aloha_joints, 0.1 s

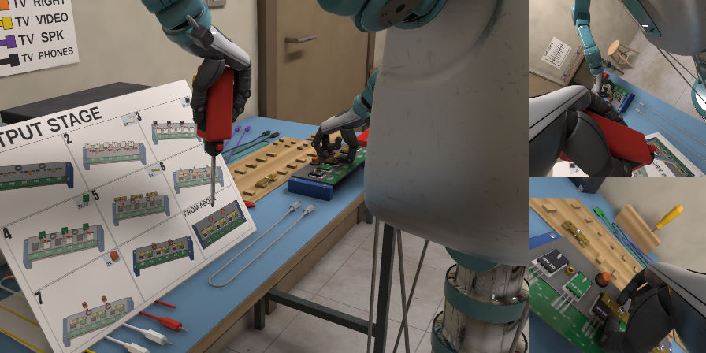R joints 71 36 -105 109 17 -57 77, 459 -94 31, 7 -2 -100, 92 38 5, 11, tips 17 28 107, 18 65 108, 7 43 67. L joints 45 111 -49 140 124 -43 -65, 287 303 247, 17 3 -99, -18 98 0, 35, tips 2 -13 123, 22 -61 125, 3 -66 126. Torso joints 343. Base. Camera -370 697 453, 75 -54 -37, -59 -81 -1
[0.792, 1.936, -0.859, 2.443, 2.160, -0.756, -1.131, 0.37, 0.002, -0.013, 0.123, 0.022, -0.061, 0.125, 0.003, -0.066, 0.126, 1.242, 0.621, -1.829, 1.898, 0.305, -1.001, 1.352, 0.12, 0.017, 0.028, 0.107, 0.018, 0.065, 0.108, 0.007, 0.043, 0.067, 0.343, 0.000, 0.000, 0.000]

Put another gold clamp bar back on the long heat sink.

[0.793, 1.938, -0.856, 2.445, 2.161, -0.758, -1.128, 0.21, 0.007, -0.039, 0.119, 0.021, -0.049, 0.120, 0.003, -0.057, 0.122, 1.242, 0.622, -1.830, 1.898, 0.304, -1.001, 1.352, 0.13, 0.017, 0.027, 0.106, 0.017, 0.066, 0.108, 0.007, 0.043, 0.073, 0.343, 0.000, 0.000, 0.000]
